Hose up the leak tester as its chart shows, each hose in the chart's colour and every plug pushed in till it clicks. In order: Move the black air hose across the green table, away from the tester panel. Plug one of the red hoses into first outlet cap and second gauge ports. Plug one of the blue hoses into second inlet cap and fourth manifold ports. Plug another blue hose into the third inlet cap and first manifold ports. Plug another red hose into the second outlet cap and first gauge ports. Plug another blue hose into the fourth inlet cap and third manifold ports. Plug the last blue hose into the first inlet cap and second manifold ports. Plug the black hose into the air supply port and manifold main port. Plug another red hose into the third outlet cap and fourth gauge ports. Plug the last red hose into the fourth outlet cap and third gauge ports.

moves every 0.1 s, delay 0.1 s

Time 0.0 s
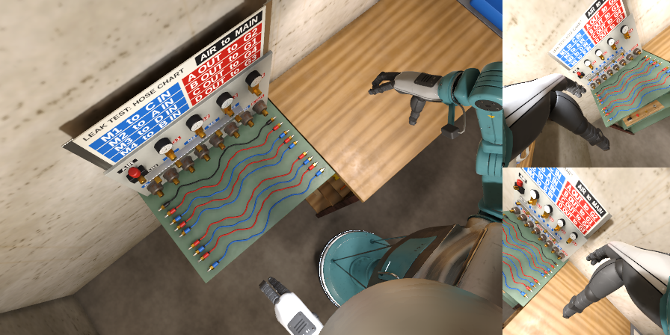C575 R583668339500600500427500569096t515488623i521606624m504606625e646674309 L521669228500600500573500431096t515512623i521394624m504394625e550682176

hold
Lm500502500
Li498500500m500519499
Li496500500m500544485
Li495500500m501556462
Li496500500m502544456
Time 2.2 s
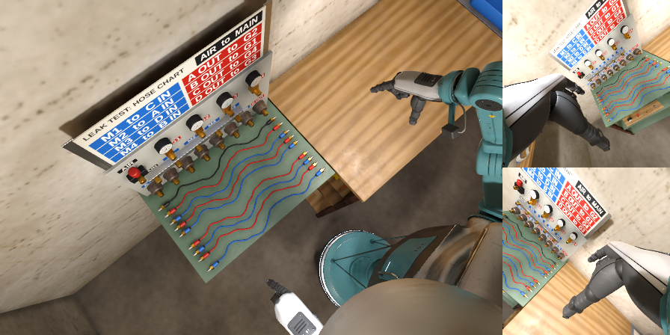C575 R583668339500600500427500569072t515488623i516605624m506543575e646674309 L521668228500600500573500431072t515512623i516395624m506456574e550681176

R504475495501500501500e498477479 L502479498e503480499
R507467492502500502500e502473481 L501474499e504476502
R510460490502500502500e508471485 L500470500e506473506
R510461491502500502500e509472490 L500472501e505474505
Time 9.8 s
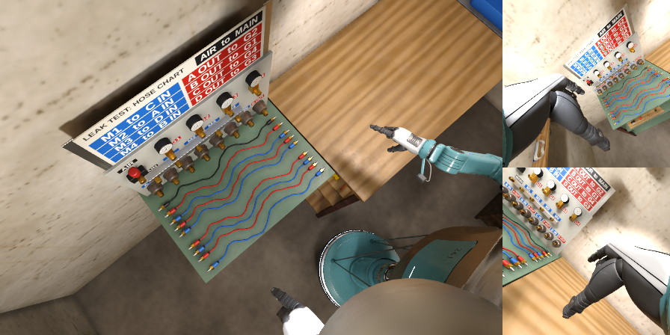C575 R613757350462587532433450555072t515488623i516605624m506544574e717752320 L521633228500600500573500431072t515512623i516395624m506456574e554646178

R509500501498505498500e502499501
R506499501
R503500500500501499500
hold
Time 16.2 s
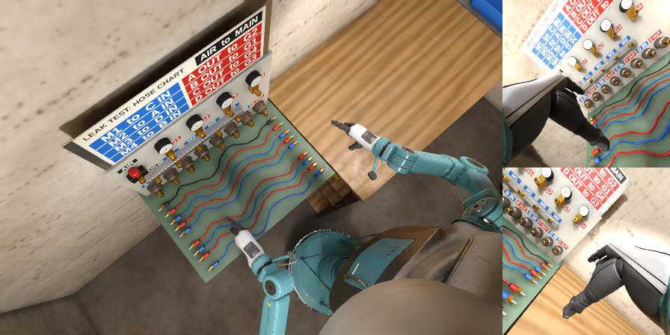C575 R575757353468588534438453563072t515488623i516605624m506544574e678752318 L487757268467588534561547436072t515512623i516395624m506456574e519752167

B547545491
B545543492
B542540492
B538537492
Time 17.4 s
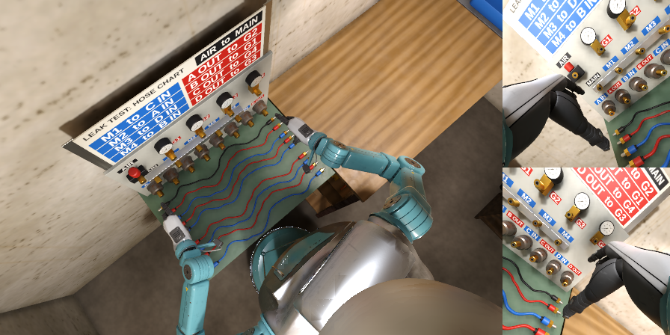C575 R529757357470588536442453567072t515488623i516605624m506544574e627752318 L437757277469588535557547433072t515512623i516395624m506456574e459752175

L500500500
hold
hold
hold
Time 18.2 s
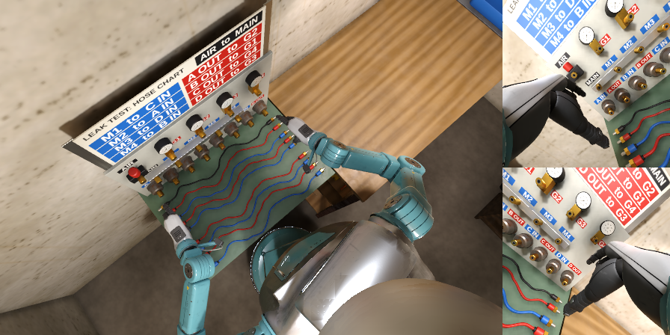C575 R529758358471589536440454565062t515493624i516595626m506544574e627752318 L437758278468589533557546432062t515507624i516405626m506456574e460752176

R496511505504498494500t500512500i500488500 L497510505494501505500t500488500i500512500
R495512505504497493500t500512500i500487500 L497512505493502505500t500488500i500513500
R495513505504496492500t500511500i500488500 L497513506492502505500t500489500i500512500
R496513505504497492500t500511500i500488500 L497513506492502505500t500489500i500512500
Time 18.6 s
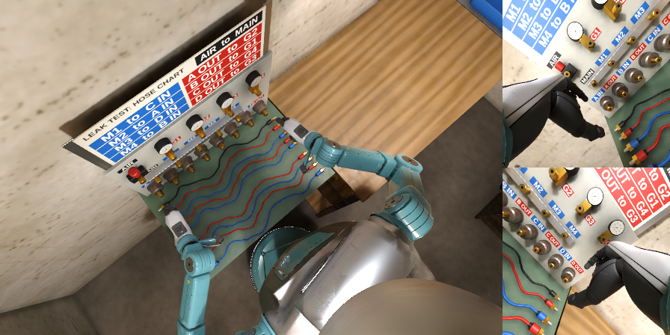C575 R528762360478589541433456560040t515507625i516580625m506544574e625752319 L435762279463589526552543426040t515493625i516420625m506456574e459753179

R496512505505497492500t500511500i500488500 L496513506492502505500t500490500i500512500
R495513505505497492500t500510500i500493500 L496513505492501505500t500490500i500511500
R495513506504497492500t500509500i500495500 L497513506492501506500t500491500i500505500
R496513505504497492500t500510500i499497500 L497513506492502505500t500490500i500504500
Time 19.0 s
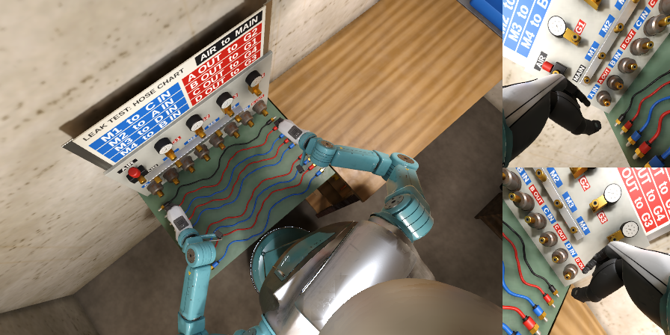C575 R526768362487588546426460554022t515519625i516568625m506543574e622752321 L433768281457589516548537420021t515481625i516434626m506456574e458753183

R496513505504496492500t500504499i500493499 L496512506493502505500t500499500
R495513505505496491500t502523493i504475491m500500497 L497513506493502505500t501487496i502516495m500500498
R495513506505497492500t500503500i499500500m500501500 L497513506492502505500t500498500i499500500m500501500
R496513505504497492500t501513497i501490497m500500499 L496513505492501505500t500496500m500500501
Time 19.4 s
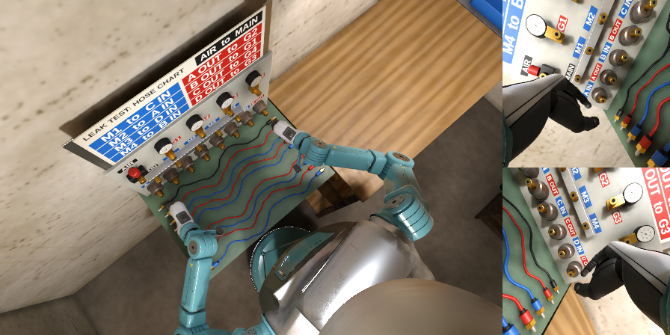C575 R525773365495585552418467547000t516533622i518553622m506544573e619752322 L432773284451587507543531415008t516472623i517443624m506456574e458754188

R496513505504497492500t499492503i497514504m500500502 L497514505492501506500m500500501
R496513505505497492500 L497513506493502506500t501486496i502513495m500500499
R496514505505497492500 L496513506493502505500t500499500i500499500m500500499
R495513506504497492500 L497513506492502505500
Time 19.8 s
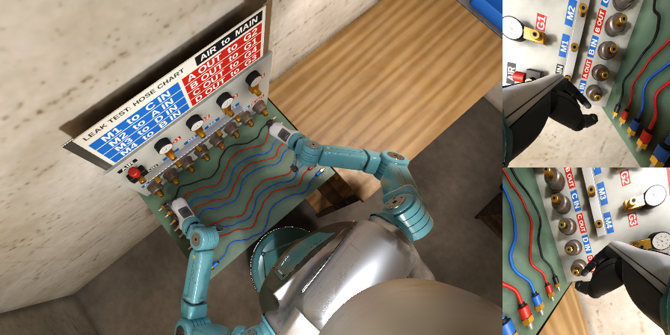C575 R523780368504581558412474541009t515529624i516564625m506544575e615753323 L429780286443582497538523411000t516464622i517445623m506457574e458755193

R495513505504496492500 L497513506492502505500t499506502m500500501
R496514505504496492500 L496514505492501505500
R496513505505497492500 L497514505493501505500
R496514506505497492500 L497514506493502505500
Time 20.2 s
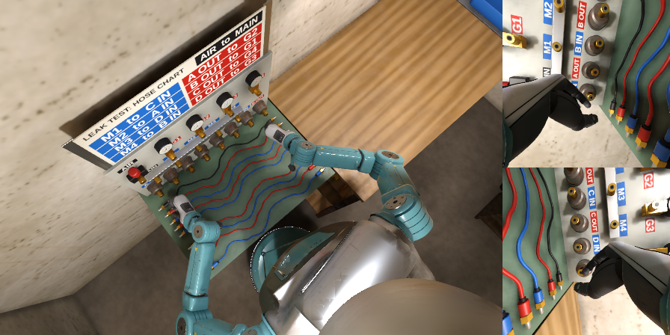C575 R522785370509577563408482536011t515528624i516565625m506544575e612753323 L428785288438578490535516408009t515470624i515436625m506456575e459755197

R495515506504497493500 L496515507493502505500
R494516507503497493500 L494515508494501504500
R492518509503498495500 L493518509495501503500
R491519511502499497500 L492520511497501502500e501499513
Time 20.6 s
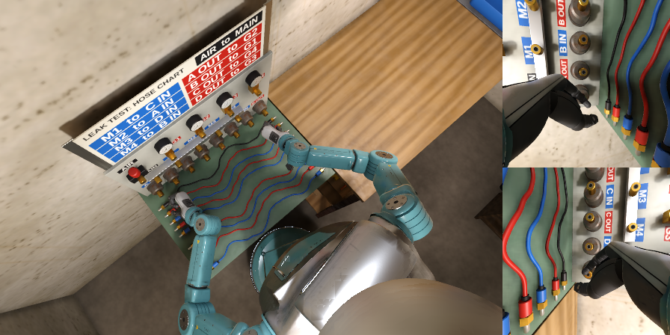C575 R519792374515571569405490531011t515528624i516565625m506544575e606754323 L425792291432572483532508406009t515471624i515436625m506456575e461756204

R491519512 L491519511498501501500
R491517511500499499500 L491517511
R493513507 L493513508
R496508505500500500500 L496509505
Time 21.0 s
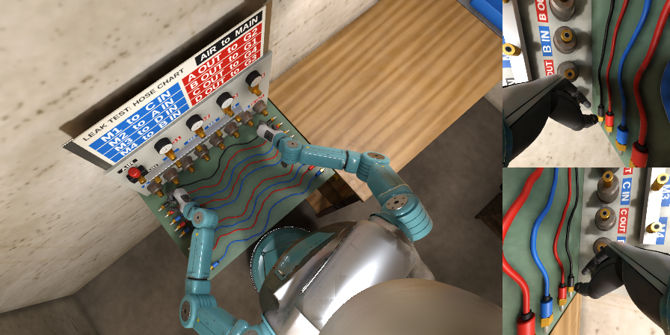C575 R515799378515570569405492530011t515528624i516565625m506544575e602755323 L422799295432571482532507405009t515471624i515436625m506456575e461756208

R498504502 L498504502
hold
R500500500
hold
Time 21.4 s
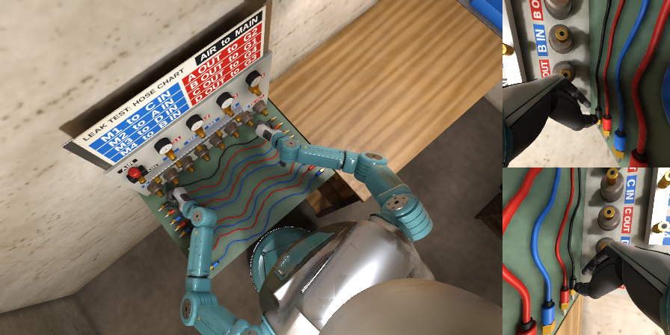C575 R514800379515570569405491530011t515528624i516565625m506544575e600756323 L421800296432571482531507405009t515471624i515436625m506456575e461756210

R500501501 L500501501
R498505504 L498504504
R496509507 L496508507500501501500
R497512506e493499501 L497512506
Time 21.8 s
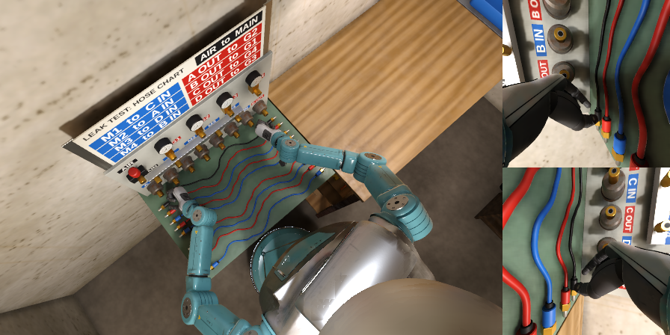C575 R514802380515570569405491530011t515528624i516565625m506544575e599756323 L420802297431571482531507405009t515471624i515436625m506456575e462756210

R498512503t500504500i500498500 L498513503t500497500i500502500
R499509501t500506500i500496500 L499510501t500495500i500504500
R499506500 L500506500t500495500i500505500
R500504500t501506500i500496500 Lt501495500i500505500
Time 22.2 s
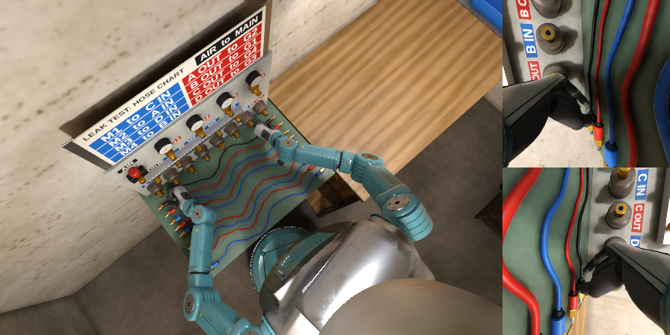C575 R513806381515570569405491530007t513531625i516563625m506544575e597756322 L419806298431570483531507405006t513468624i515439625m506457575e463756213

Rt502506500i500496500 L499503500500500499500t502495500i501505500
Rt503506500i500496500 Lt503494500i501505500
Rt503501500i500495500 Lt503500500i501506500
Ri501494500 Li501506500
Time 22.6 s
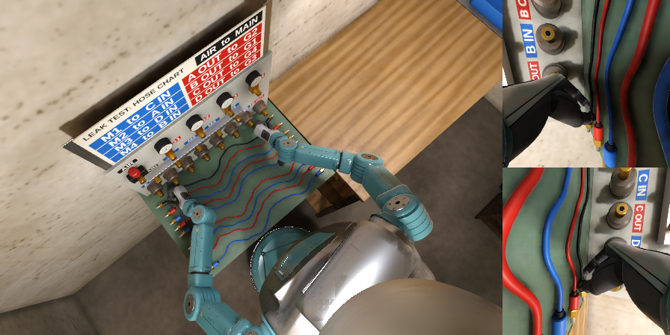C575 R513806381515570570405491530002t512534625i516560626m506544575e597756322 L420806299431570483531507405000t513465625i516442626m506457575e463756213

Ri501493500 Li501507499
Ri501493499 Lt502501500i501508498
R501502500i501492498 L500502499t502496499
R501498500i501492498 L500499499t502492498i501510497m500500498
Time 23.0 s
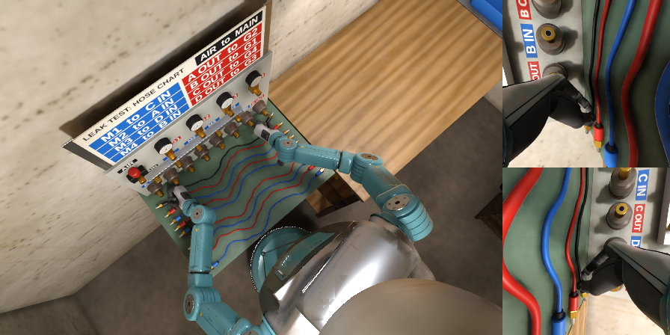C575 R513806381515570570405491530001t512533625i516555626m506544575e596756322 L419806299431570483530507405000t513466624i516447626m506457575e463756213

R502493499t503503499i501497499 L501493498m500500497
R506484494t502510497i501492497m500500498 L504483492t502492498
R510478489t501511497m500500497 L509477488t502491498m500500497
R508484491t501512497i501493497 L507484491m500500497
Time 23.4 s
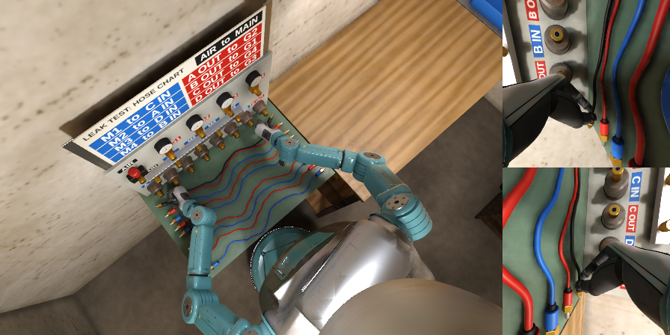C575 R514801379515570569405491530000t515533625i517550625m506544574e599755323 L421801297431571483531507405000t514466625i517448626m506456572e462756211

R503494496i501493498m500500497 L503495497m500500497
Rm500500497 Lm500500497
Rt501512497i501492497m500500497
Rm500500497
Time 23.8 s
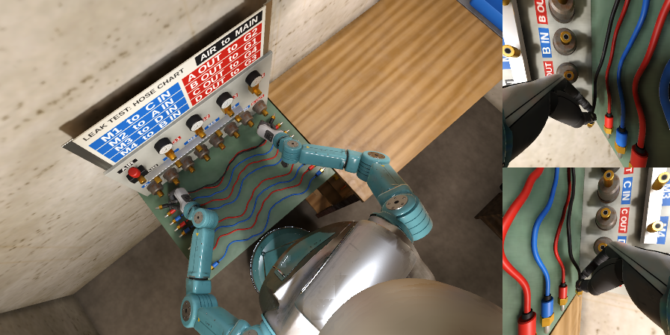C575 R516799378515570569405491530000t515534625i517551626m506544570e602755323 L422799295431571483531507405000t514466625i516448626m506456568e462756208

hold
hold
Rm500500499
hold
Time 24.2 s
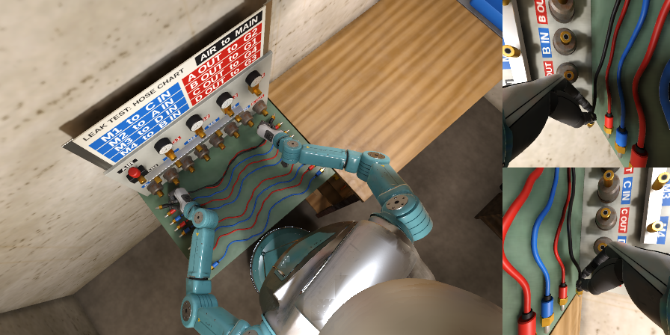C575 R516799378515570569405491530000t514535625i516553626m506544568e602755323 L422799295431571483531507405000t514466625i516448626m506456568e462756208

hold
R500510500 L500509500
R500519500 L500518500m500500499
R500517500 L500517500
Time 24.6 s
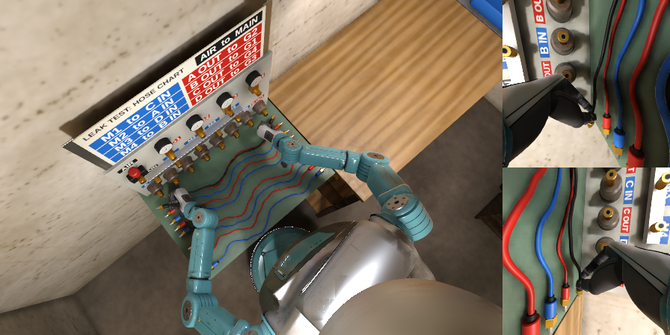C575 R516801378516570569405491530000t514535625i516553626m506544567e602755323 L422801295431571483531507405000t514466625i516448626m506456568e462756208

R499510500t501510498i502490497 L500510500
R500506500t501506498i501495498m500500502 L500506500t502495499i501503499m500500502
R500504500t501498500i500506500m500500505 L501505500t501502499i499493500m500500505
R501503500t501492500i499513500m500500506 Lt501507500i499487500m500500506
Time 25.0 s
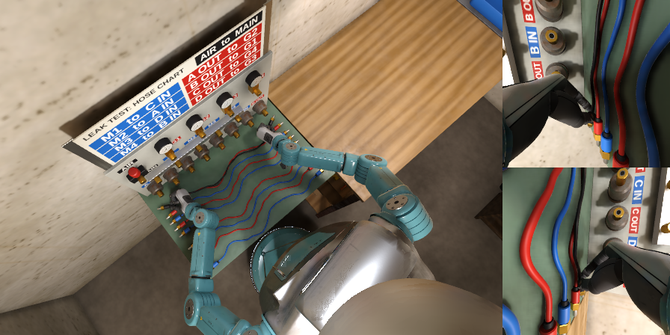C575 R516805378515570570405491530000t514535625i517552626m506544568e600757321 L422805295431571483531507405000t514465625i516447626m506456568e464757209

Rt501492499i498516499m500500505 Lt501508500i498486499m500500506
Rt501492499i499514497m500500503 Lt501508500i499489499m500500502
R501499500t501493500i499506499 L499499499t502507500i500495500m500500502
R500491500t502494500 L499491499i500499500
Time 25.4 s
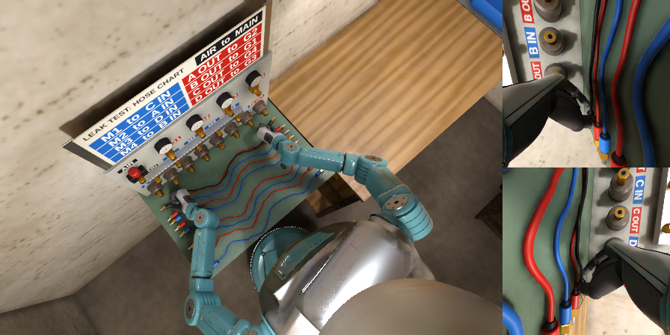C575 R516806378515570569405491530011t514529624i515567624m506544574e600757321 L422806295431571483531507405012t514472624i515434625m506456574e464758209

R500484500 L500483500
R500486500t500501500 L500486501t500499500
Ri500499500 L500495500
Lt500497500
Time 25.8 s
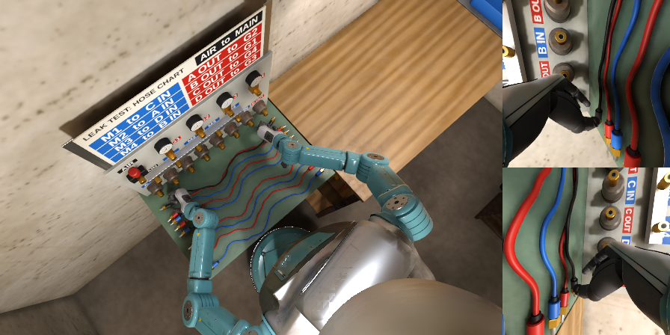C575 R516801377515570569405491530015t515525624i515567625m506544574e602756322 L422801295431571483531507405015t516475624i515433625m506457575e463757208

L500500500
R499500501500501500500t500501500i500498500 Li500502500
R499501502500504499500t500504500i500496500 L500501502499496500500t499496500i500504500
R498503503499508498500 L499503503497492499500t499499500i500501500e504499517
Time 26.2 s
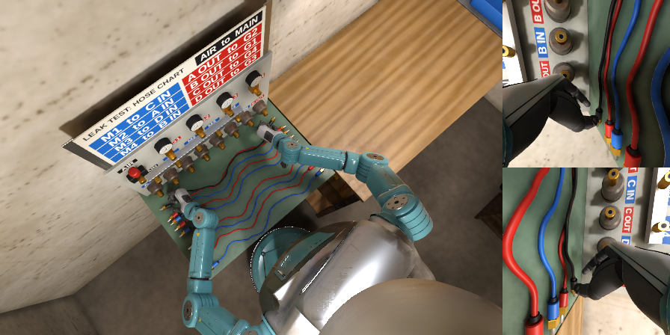C575 R516801378516570569405492531013t515527624i515566625m506544574e601756322 L422801295431571482531507405012t516473624i515434625m506457575e462757208

R498504503499510498500 L498504504497490499500t500492498i501508498m500500498
R498505503499510498500t500504499i500495498 L498505503497490499500t500498500i500501500m499500500
R498508503t500500501i500499500 L499508503498493499500t501494499i501507499m500500499
R499511502t500502499i500497499 L499511502t499503501i499498501m500500501
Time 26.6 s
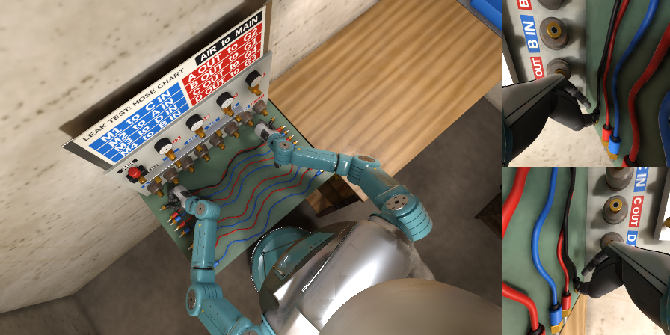C575 R515803379527571565410495544006t515531624i516561625m506544574e595757320 L422803296436571470544502410005t515468623i516439625m506457574e465757216

R499509501t500508498i501492498m500500497 L499510501t500498501i500502501
R500506500t500503500i500498500m500500501 L499506500i500502501
Ri500499501m500500501 L500503500t500497500i500504500
R500502500t501501500i500499500m500500501 Lt501495500i501506500
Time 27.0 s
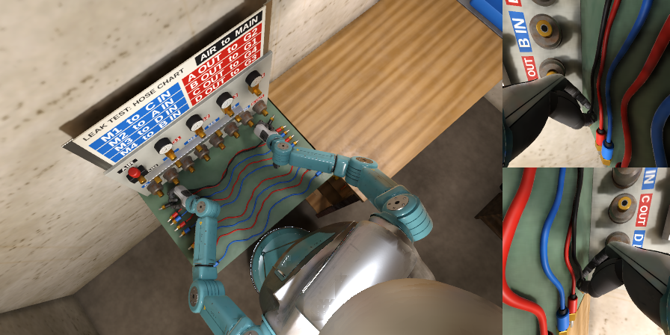C575 R515806379528571565410495544001t514535623i516558624m506544573e593758320 L421806296436571469545502411004t514467624i516440626m506457574e466757218

Rt502511497i502488496m500500497 Lt501495500i501507500
Rt503520493i503480492 Lt501495500
Rm500500497 L500503499t501498499i501505498
Ri503483493m500500497 Lt501491496i502512495m500500498
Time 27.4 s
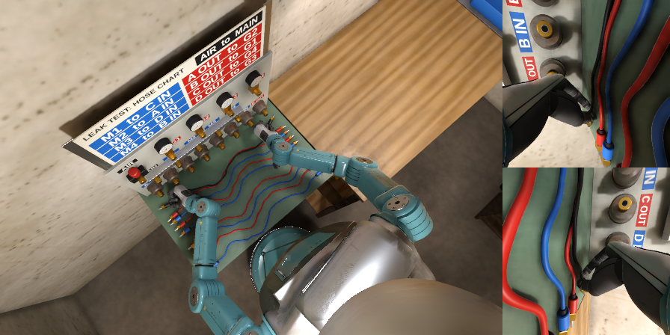C575 R515806379528571565410495544000t514537623i516556624m506544572e593758319 L421806297436571470545502411000t515464625i516443627m506457574e466757218

Rt503518493i503483493m500500497 Lt502480493i504523491m500500497
R500501501t503519493i503482493m500500497 L500502499t503476491i505527489
R500497501m500500497 L500498499m500500497
R501492499 L501494498m500500497
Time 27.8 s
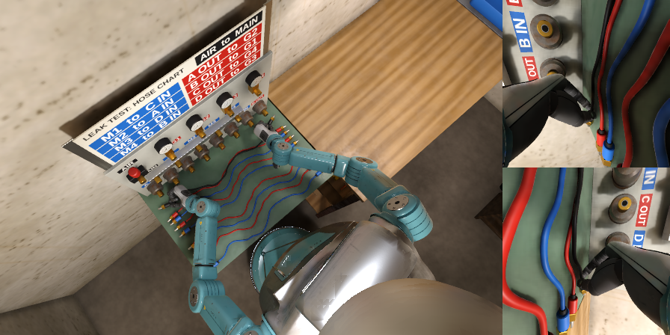C575 R515806379528571565410495544000t514537623i516555624m506544568e592758319 L421806297436571470545502411000t515463624i516445626m506457572e466757218

R506483494t503517494i503484494m500500497e511497505 L505484493t502479492i504522490m500500497
R510478489t502511497i502490497m500500497e516497505 L510478488t501486495i502515494m500500497
R507484491t502509497i501492497e511498503 L508484491t501488496i502513495m500500497
Rt502510497m500501497 L502494497t502486495i503516494m500500497
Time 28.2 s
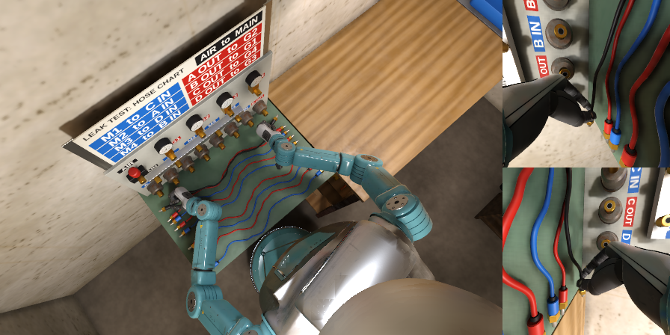C575 R518799377527571565410495543000t514536624i517555625m506544565e597757321 L424799293436571470545502411000t515463624i516445626m506456568e465757215

R500500500 Lt501488496i502514495m500500497
Lm500500497
hold
Lm500499498
